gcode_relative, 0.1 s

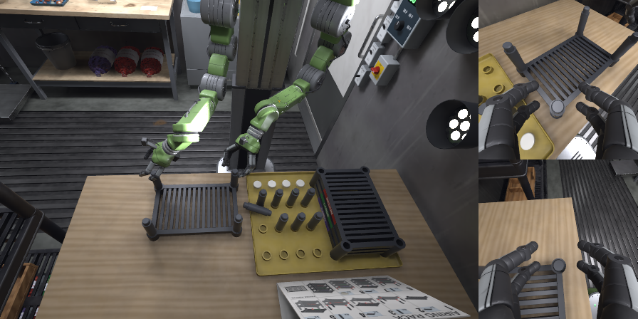R 463 -448 178, 1 -63 -77, -100 -2 1, 61, tips 18 -39 147, 18 38 146, -18 39 146, -18 -39 147. L 447 -124 165, 55 -44 -71, -62 -79 2, 61, tips 18 39 147, 18 -38 147, -18 -39 147, -18 38 146. Base. Camera 1008 -159 947, -61 6 -79, 0 100 7

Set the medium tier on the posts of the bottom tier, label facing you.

T1 G91 G1 X3.1 Y2.1 Z8.6 A4.0 B0.9 C-0.8 S61.3
T2 G91 G1 X-3.2 Y6.0 Z6.1
